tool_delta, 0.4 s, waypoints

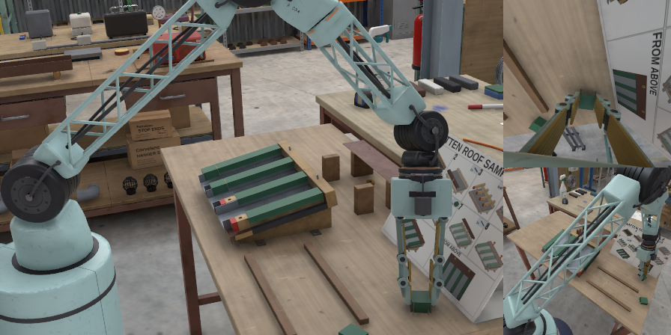R 309 790 1169, -5 94 -34, 99 0 -14, 37. Base. Camera 816, -2 38 92, 100 6 0

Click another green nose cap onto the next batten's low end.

R496497484500500500490 B500500500
